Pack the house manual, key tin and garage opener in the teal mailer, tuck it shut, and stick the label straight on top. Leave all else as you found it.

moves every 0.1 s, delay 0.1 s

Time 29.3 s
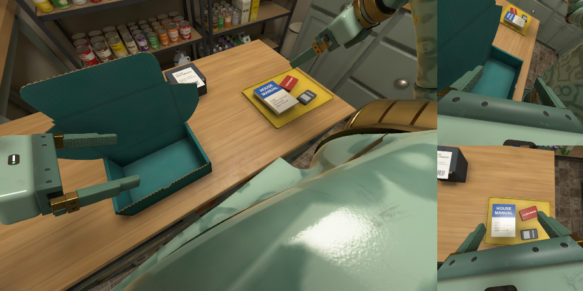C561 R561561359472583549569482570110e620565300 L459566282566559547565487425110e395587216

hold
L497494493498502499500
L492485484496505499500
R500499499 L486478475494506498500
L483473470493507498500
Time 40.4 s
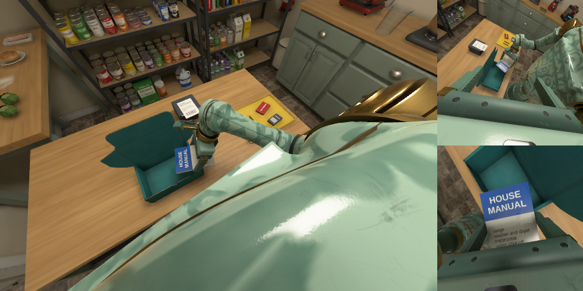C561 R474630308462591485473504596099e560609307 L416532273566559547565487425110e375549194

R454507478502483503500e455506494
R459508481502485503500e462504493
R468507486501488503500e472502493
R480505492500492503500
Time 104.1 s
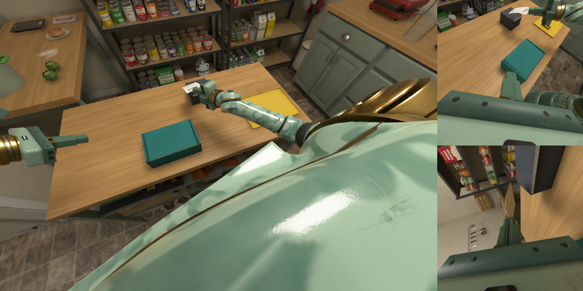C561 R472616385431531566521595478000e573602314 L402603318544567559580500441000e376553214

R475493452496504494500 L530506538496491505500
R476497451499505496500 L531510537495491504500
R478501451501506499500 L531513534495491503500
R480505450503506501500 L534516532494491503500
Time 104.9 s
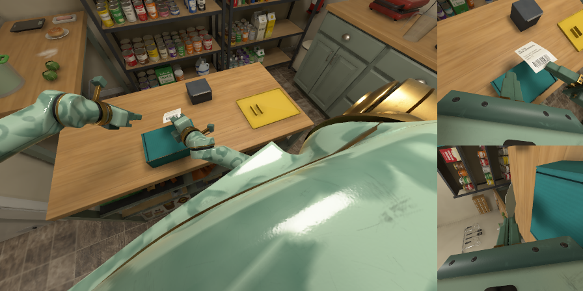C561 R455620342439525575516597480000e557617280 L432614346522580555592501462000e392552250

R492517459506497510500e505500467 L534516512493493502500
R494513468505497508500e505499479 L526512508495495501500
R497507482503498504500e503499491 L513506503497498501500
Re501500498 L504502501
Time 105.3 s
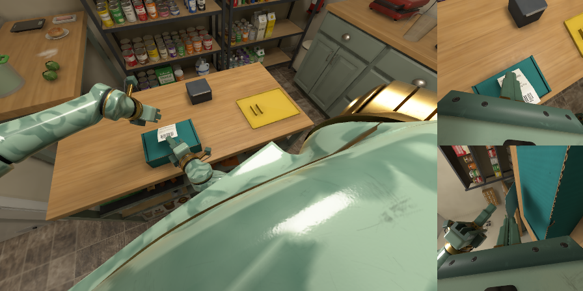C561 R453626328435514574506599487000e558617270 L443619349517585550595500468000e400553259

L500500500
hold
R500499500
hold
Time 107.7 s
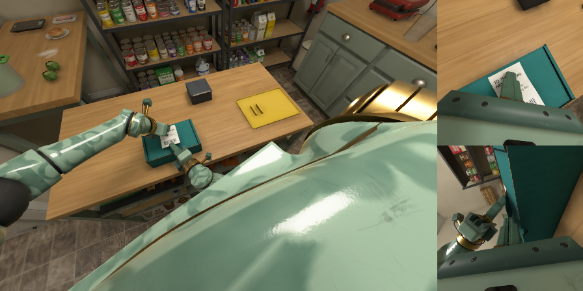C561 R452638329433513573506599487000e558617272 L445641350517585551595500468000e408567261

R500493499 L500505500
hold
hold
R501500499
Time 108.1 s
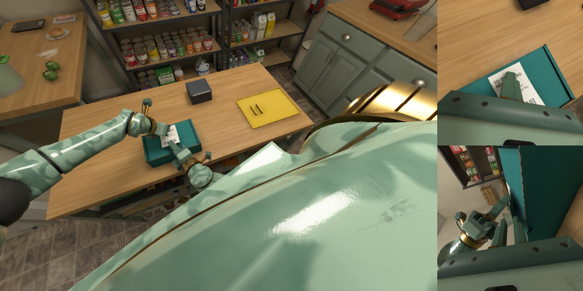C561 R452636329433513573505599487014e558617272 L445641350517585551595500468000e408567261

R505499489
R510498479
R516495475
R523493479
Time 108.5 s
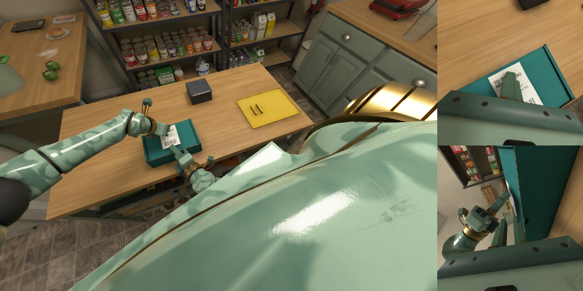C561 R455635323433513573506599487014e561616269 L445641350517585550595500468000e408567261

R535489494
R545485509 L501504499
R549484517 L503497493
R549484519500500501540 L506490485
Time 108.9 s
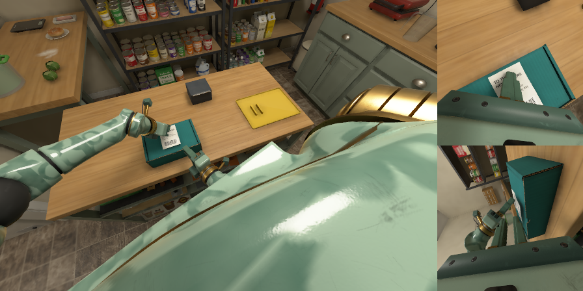C561 R472630321433514573506599487014e576612265 L445641349517585550595500468000e408567261

R540486515500500501540 L507492481
R531489511501501500531 L508501479
R517494507501501500500 L505509486e496502495
L502512494
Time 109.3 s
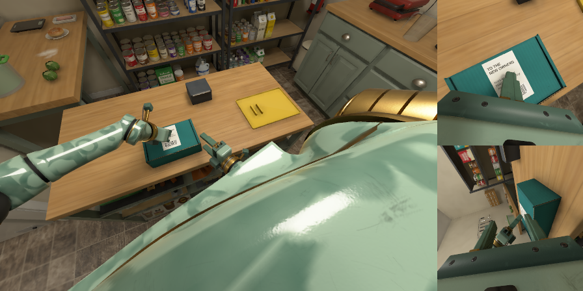C561 R488624327433513573506599487060e594603269 L448641341517585550595500468000e403565257

L501507499
L501503498
L503497492
L506491485
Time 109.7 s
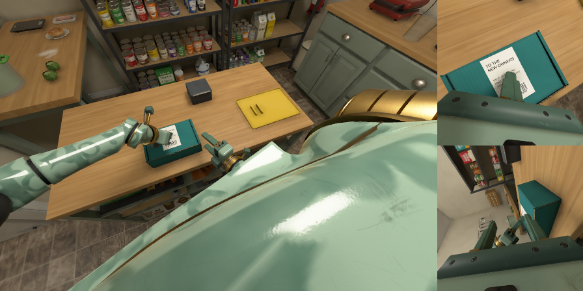C561 R488624327433513573505599487060e594603269 L448642341517585550595500468000e403566257

R500499500 L508492481
L508501479
L505509487
L502512495
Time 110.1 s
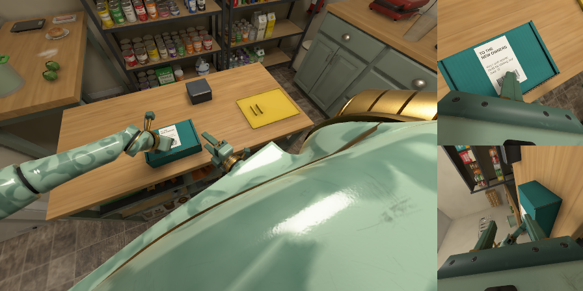C561 R488624327433513573505599487060e594603269 L452641332517585550595500468000e399566253

L501508499
hold
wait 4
R501500500
hold
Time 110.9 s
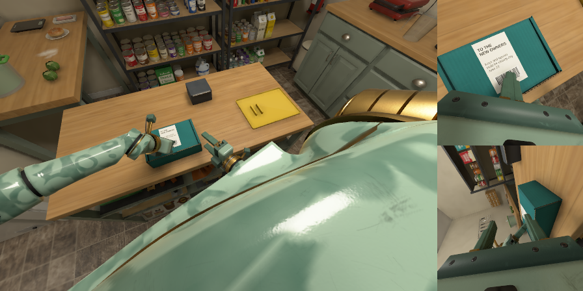C561 R488624327433513573505599487060e594603269 L452642332517584551595500468000e399567253

hold
R500500501
hold
R504496502 L500497498
R513489506 L499482498
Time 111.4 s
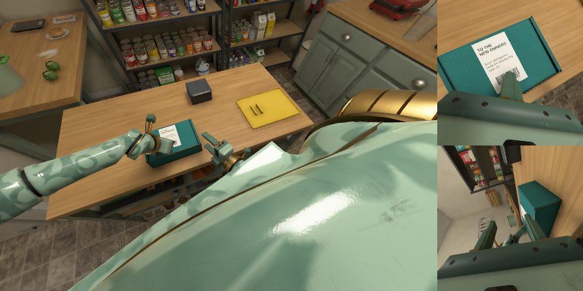C561 R489624327433513573505599487060e594603269 L452642332517584551595500468000e399567253

R521482509 L495465496500500500540
R526477510e526479512 L490457489500500500540
R525477509 L485454485500500500540e478466487
R519482508 L482454483500500500521
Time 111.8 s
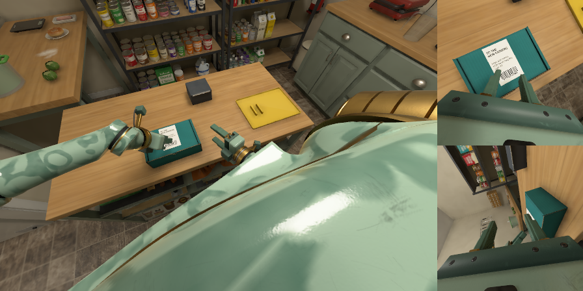C561 R499615332432513572505599487060e605594274 L447624328517584551595500468049e391555249

R512488506 L482456482
L482457482
L484461484499501500500
L487468487
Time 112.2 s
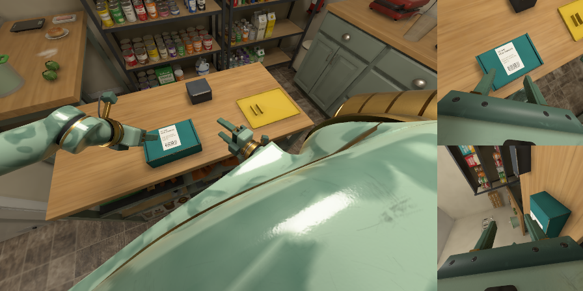C561 R502612333432513573505599487060e608591275 L440608321517584551595500468060e385545241

L492480492
L497491497
L499497500
hold
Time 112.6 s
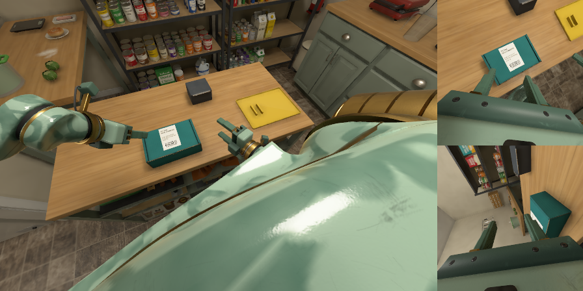C561 R502612333433513573505599487060e608591275 L437601319517585550595500468060e382539236

hold
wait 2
L500501500
hold
hold
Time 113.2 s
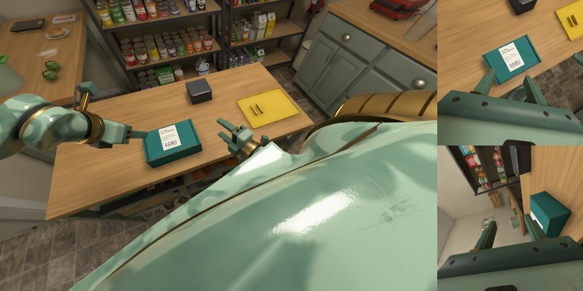C561 R502612333433513573505599487060e608591275 L437601319517585550595500468060e382539236

hold
hold
hold
hold
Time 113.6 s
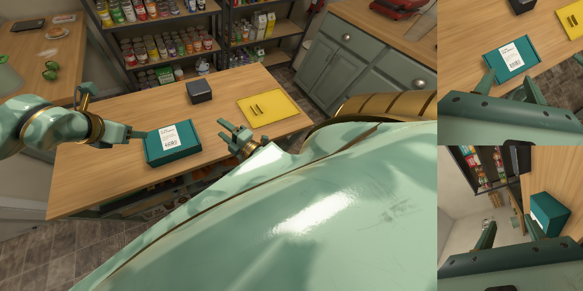C561 R502612333433513573505599487060e608591275 L437601319517585550595500468060e382539236

hold
hold
hold
hold
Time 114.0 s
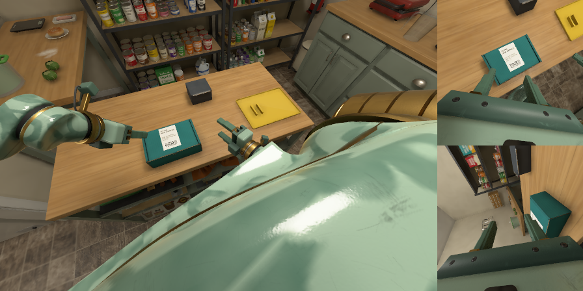C561 R502612333433513573505599487060e608591275 L437601319517585550595500468060e382539236

done
